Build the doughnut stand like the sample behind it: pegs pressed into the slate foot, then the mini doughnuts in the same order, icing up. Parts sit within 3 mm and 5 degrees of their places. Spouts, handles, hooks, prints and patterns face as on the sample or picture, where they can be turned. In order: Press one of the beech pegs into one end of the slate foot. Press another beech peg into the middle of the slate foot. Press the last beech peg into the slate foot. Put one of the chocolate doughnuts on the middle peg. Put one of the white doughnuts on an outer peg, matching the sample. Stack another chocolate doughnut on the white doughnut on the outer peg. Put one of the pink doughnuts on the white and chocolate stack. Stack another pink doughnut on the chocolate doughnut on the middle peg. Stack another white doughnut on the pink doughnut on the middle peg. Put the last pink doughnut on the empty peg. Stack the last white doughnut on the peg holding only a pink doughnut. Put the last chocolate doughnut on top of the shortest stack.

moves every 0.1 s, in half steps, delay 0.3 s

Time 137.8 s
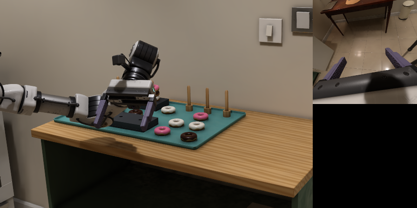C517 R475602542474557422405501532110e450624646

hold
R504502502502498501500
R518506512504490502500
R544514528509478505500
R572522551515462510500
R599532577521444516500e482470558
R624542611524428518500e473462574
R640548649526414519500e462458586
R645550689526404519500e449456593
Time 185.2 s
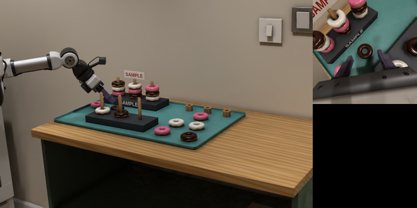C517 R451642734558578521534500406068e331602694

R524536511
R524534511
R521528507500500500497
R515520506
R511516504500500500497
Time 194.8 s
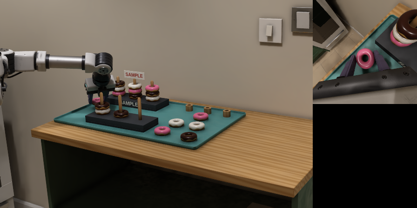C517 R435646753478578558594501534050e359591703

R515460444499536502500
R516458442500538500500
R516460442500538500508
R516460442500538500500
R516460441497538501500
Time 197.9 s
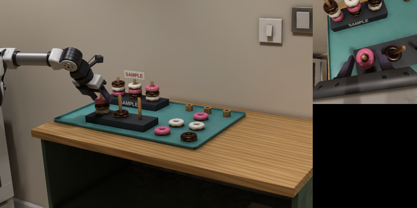C517 R446635713535579551582500443068e336589697

hold
R501486498
R504468497
R515446497500502500500e512464502
R531438494500506500500
R558452490500510500500
R581476485500512500500
R601504482501516498500
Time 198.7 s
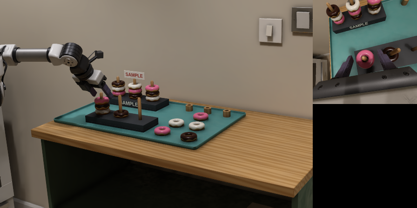C517 R447628712535579551582500443068e339583697

R612522479503518499500
R616532479503518499500
R617532477501518498500
R614532478501518498500
R614532478501518498500
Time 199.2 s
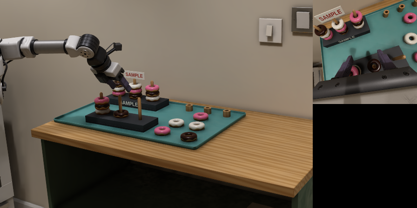C517 R470626708541578547574501433068e361583703

R614532478501518498500
R617534477501518498500
R616532479501520498500
R614532478501518498500
R602528480501516498500
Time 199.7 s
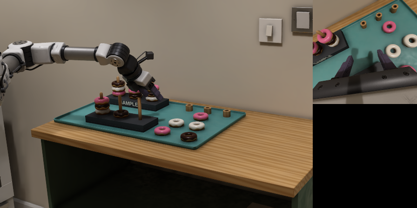C517 R499634703548578540563501422068e386588703

R589526483501514498500
R566520488501512498500
R545514493501508498500
R522506498
R507502499
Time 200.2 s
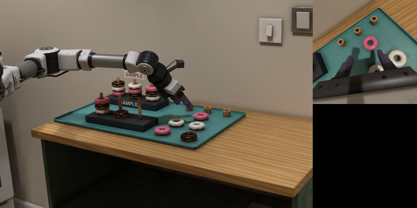C517 R526642698554577533551501414068e406593697

hold
hold
R507506504499500497500
R514516508499500497497
R523528512
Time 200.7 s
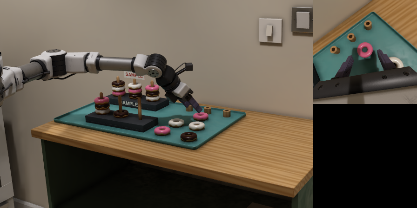C517 R529642698555577533549501413068e408594696

R526534514
R525530516499500497497
R518526512
R513520509500500500497
R512516507
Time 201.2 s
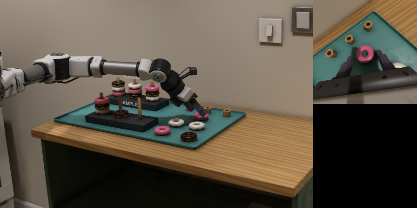C517 R534649700556576532549500413062e412598694

R508508502500500500497
hold
R500500500500500500497
R500500500500500500500
hold
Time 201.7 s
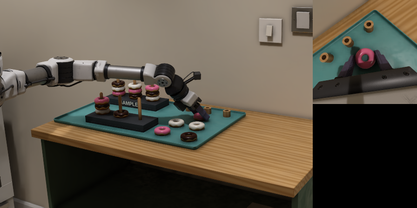C517 R536652702556576532550500413056e414600693

R500500500500500500497
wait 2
R500500500500500500497
R500492500
R497476501
R484460500500498500500
R462454499500494500497
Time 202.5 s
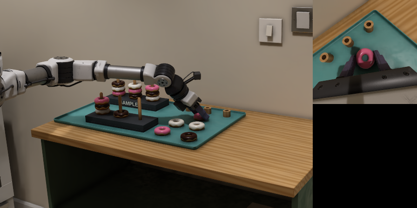C517 R536651702556576532549500413051e414600693

R434456500500490500496
R408458502500486500508
R392458502500484500500e412462532
R385460498499484502508e408462527
R382462499499484502500e411470522
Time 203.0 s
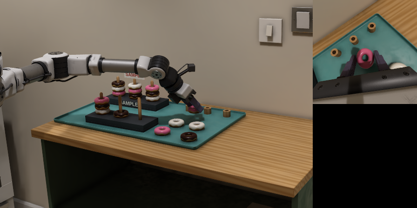C517 R524641702555576535555500416048e404594698

R384462500499484502500e409472516
R384458500500482500500e407468511
R382462499499482502500e409472505
R384460500499484502500
R386462499499484502500
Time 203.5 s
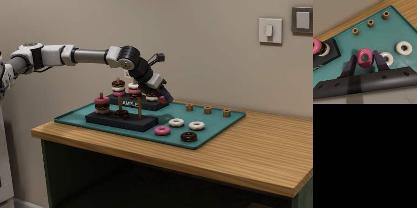C517 R498632702550576542565500424048e381586703

R398466499500484500500
R414472499499486502500
R436486499499488502500
R461500501499490502500
R481508501500492500500
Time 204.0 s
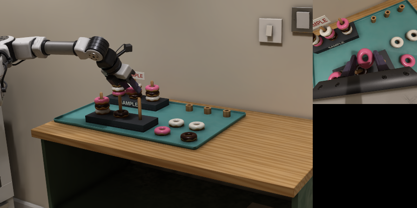C517 R471622701544576548575499433047e359581702

hold
hold
hold
R499512502502500501500
R496526503
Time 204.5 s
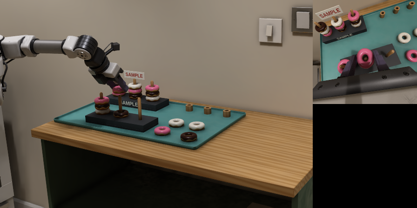C517 R464622701540576551579500438047e356580702

R497544501
R499554502
R500560500
R500558500
R499546497
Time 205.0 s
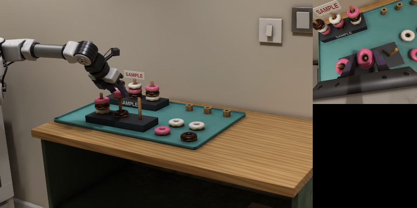C517 R463630701540576551579501438047e356584702

R501534498
R500518500
R499508502500500500521
hold
hold
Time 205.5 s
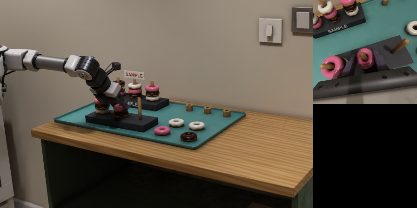C517 R463640701540576551579500438048e356590703

hold
hold
hold
hold
hold
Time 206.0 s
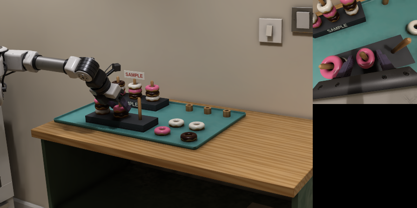C517 R463640701540576551579500438068e356590703

R500486500
R501470498
R503448499
R505432498
R518424496499504502500
R534432489499508502500
R553454481499512502500
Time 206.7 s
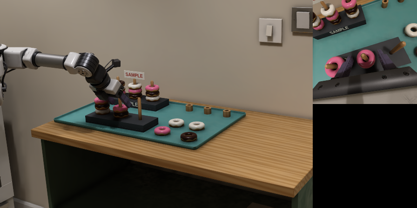C517 R464633701540576551579500438068e356585702

R571482475500514500500e562482504
R586510472500518500500
R595528468500520500500
R599540465497522501500
R599542465497522501500
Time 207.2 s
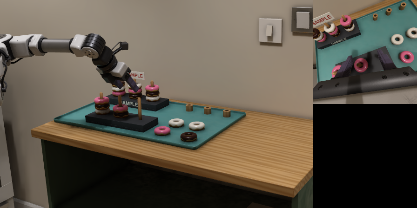C517 R476622697543577547573501432068e369579703

R596544466500522500500
R593544467500522500500
R577548471498520499500
R557550479498516499500
R532546488500512500500
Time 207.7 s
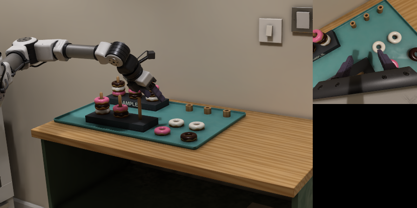C517 R500631689550578538559501419068e390586702

R515534494500508500500
R503518499
R500506500
hold
hold
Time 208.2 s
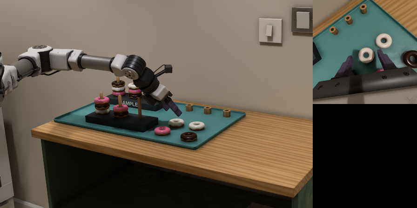C517 R510642685554578531550500413068e396592701

R504512502
R509526505500502500497
R512538507
R513540509498500499500
R511534508
R509526505500500500497
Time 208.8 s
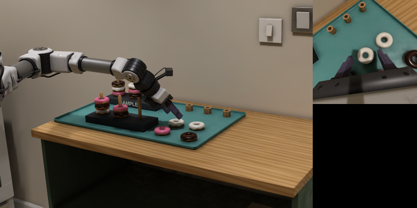C517 R511645686554578531549500413068e396594701

R505512503
R503504499501500498497
R500500500
R500500500500500500497
hold
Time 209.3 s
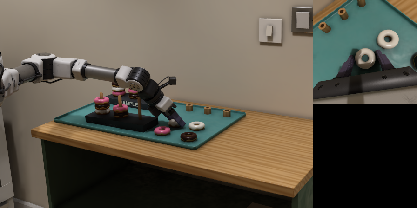C517 R514652687554578531549500413059e398598700

R500498500500500500497
hold
hold
R500500500500500500497
R500492500
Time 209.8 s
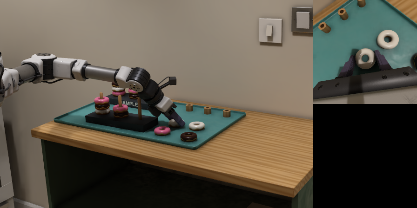C517 R514652687555578531549500413054e398598700

R500476500
R500450500
R497426501500500500497
R484410505500496500496
R465402510500492500508e470438504
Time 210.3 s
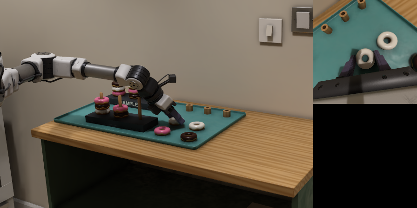C517 R514647687555578531549500413052e397595700

R438412518500488500508e451442507
R413432525499482502500
R394456531499478502500
R386474533500476500500
R383486534500476500500
